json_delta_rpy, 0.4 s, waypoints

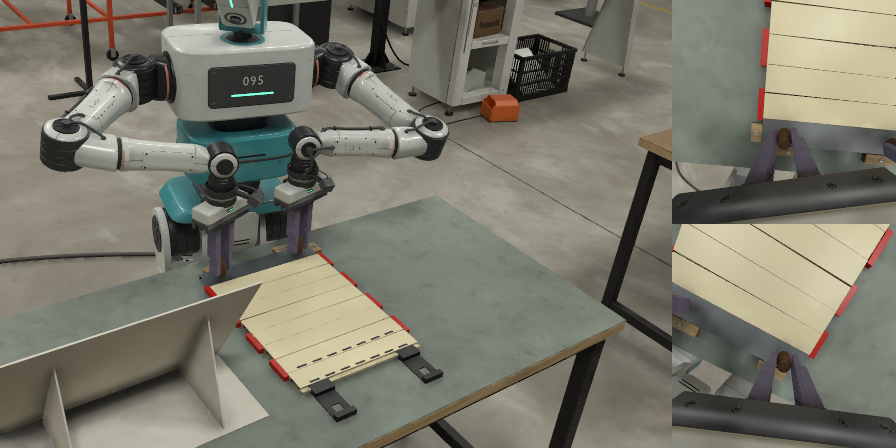R 346 -132 36, 0 0 -100, 52 -86 0, 25. L 309 64 34, 0 0 -100, 42 -91 0, 24. Base. Camera 1732 -557 1006, -77 39 -50, 41 91 8

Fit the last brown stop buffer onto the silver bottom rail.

{"right": {"position": {"x": -1.5, "y": 1.5, "z": -2.0}, "rotation": {"roll": 0.2, "pitch": -0.1, "yaw": -32.7}, "grip": 0.10}, "left": {"position": {"x": -0.8, "y": 0.5, "z": -1.0}, "rotation": {"roll": 0.0, "pitch": -0.1, "yaw": -32.2}, "grip": 0.10}}
